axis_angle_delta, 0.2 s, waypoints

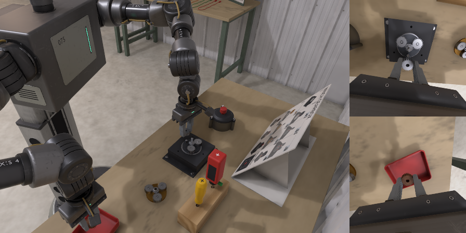R 349 -411 920, 0 0 -100, -39 -92 0, 28. L 532 -6 952, 0 0 -100, -50 -87 0, 28. Base. Camera 662 -694 1616, -19 74 -65, 97 26 2

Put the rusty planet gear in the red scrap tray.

right position: 0.1 0.0 -3.1; gripper: 0.0
left position: 0.5 -0.3 -2.4; rotation: -0.02 -0.85 0.52 0.1; gripper: 0.0
base: 0.0 0.0 0.0
